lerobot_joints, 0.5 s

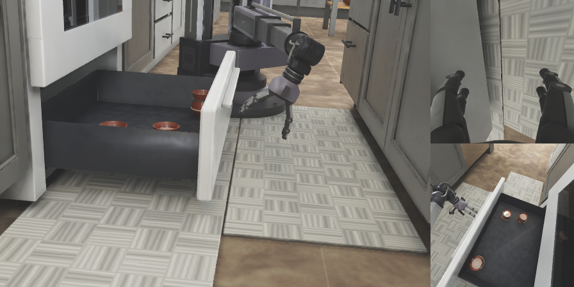R joints 30 133 183 -25 -97 -76, 660 -477 174, -31 -31 -90, 64 63 -44, 126, tips 18 -74 147, 18 74 147, -18 74 147, -18 -74 147. Torso joints 65. Camera 1715 -1577 630, -71 62 -33, 64 77 5
{"j1.pos": 30.2, "j2.pos": 132.6, "j3.pos": 183.2, "j4.pos": -25.3, "j5.pos": -96.6, "j6.pos": -76.4, "grip.pos": 100, "thumb_x.pos": 18.4, "thumb_y.pos": -73.8, "thumb_z.pos": 146.7, "index_x.pos": 18.4, "index_y.pos": 73.7, "index_z.pos": 146.7, "middle_x.pos": -18.4, "middle_y.pos": 73.7, "middle_z.pos": 146.7, "ring_x.pos": -18.4, "ring_y.pos": -73.7, "ring_z.pos": 146.7, "t1.pos": 64.6}

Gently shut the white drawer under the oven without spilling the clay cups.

{"j1.pos": 33.0, "j2.pos": 128.4, "j3.pos": 178.5, "j4.pos": -25.5, "j5.pos": -95.4, "j6.pos": -78.9, "grip.pos": 100, "thumb_x.pos": 18.4, "thumb_y.pos": -73.8, "thumb_z.pos": 146.7, "index_x.pos": 18.4, "index_y.pos": 73.6, "index_z.pos": 146.7, "middle_x.pos": -18.4, "middle_y.pos": 73.6, "middle_z.pos": 146.7, "ring_x.pos": -18.4, "ring_y.pos": -73.6, "ring_z.pos": 146.7, "t1.pos": 64.6}
